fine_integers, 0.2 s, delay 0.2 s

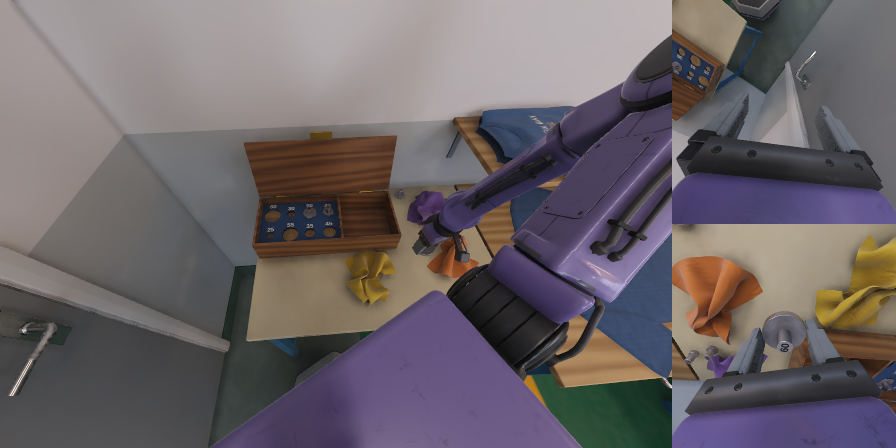R 268 -459 135, 12 -2 -99, 16 99 0, 59. L 470 350 617, 0 0 -100, 0 100 0, 94. Base. Head -31 54. Camera 112 -39 740, 50 -30 -81, -52 -85 0
26782,-45891,13474,2356,30061,-149,5853,47016,35030,61655,7,31414,10,9400,0,0,0,-5478,9483

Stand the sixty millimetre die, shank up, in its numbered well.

27517,-45349,13603,2291,30020,-177,4853,47054,35090,61625,7,31413,1,9400,-5,1,4,-5470,9483
